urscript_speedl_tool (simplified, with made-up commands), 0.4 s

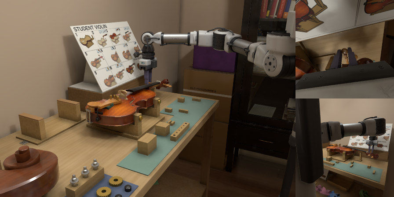R 2 378 1374, 0 100 -2, 47 2 88, 20. Base. Camera 464, 0 33 95, 100 0 0

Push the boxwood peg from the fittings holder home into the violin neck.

speedl(in_tool([-0.027, -0.001, 0.001, -0.09, 0.00, 0.00]), a=5)
rq_move(225)
set_base([0.000, 0.000, 0.000])
